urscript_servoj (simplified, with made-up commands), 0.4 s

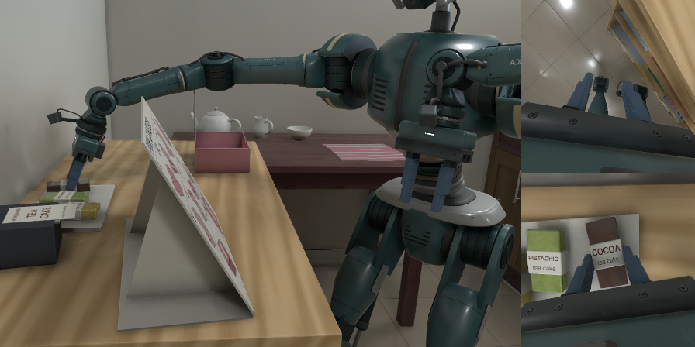R joints 87 58 -106 43 98 -55 10, 577 -613 35, 34 -16 -93, -41 -91 0, 43. L joints 115 50 -106 138 91 -79 87, 333 158 147, 20 -1 -98, 0 -100 0, 44. Torso joints 386. Base. Camera 1057 514 405, -68 -68 -28, -72 70 3
right: servoj([1.5136, 1.0112, -1.8428, 0.7557, 1.7159, -0.9512, 0.1793])
right: rq_move(154)
left: servoj([2.0067, 0.8673, -1.8567, 2.4127, 1.5965, -1.3832, 1.5186])
left: rq_move(152)
set_torso([0.386])
set_base([0.000, 0.000, 0.0000])

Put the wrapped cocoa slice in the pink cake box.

right: servoj([1.8025, 1.3036, -1.9353, 1.3644, 1.4453, -1.1184, 0.5975])
right: rq_move(156)
left: servoj([2.0052, 0.8668, -1.8581, 2.4128, 1.5940, -1.3822, 1.5196])
set_torso([0.387])
set_base([0.000, 0.000, -0.0003])
